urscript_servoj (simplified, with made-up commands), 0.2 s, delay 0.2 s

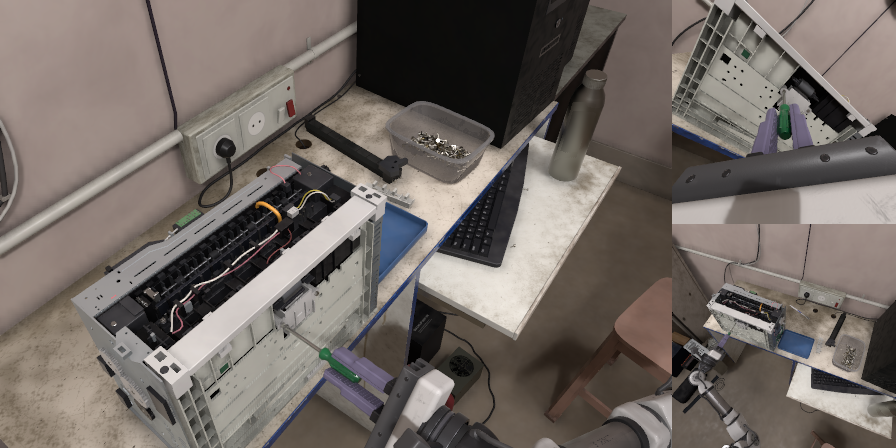R joints 45 26 -98 119 -53 -70 -167, 754 213 945, 100 -5 0, -3 -60 80, 17. Torso joints 682. Camera 543 493 1521, 44 -57 -70, -80 -60 -1
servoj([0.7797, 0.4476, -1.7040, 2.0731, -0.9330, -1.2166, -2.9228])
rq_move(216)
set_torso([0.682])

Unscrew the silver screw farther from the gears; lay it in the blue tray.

servoj([0.6388, 0.8710, -1.8467, 2.0621, -0.7299, -1.5364, -3.0268])
rq_move(255)
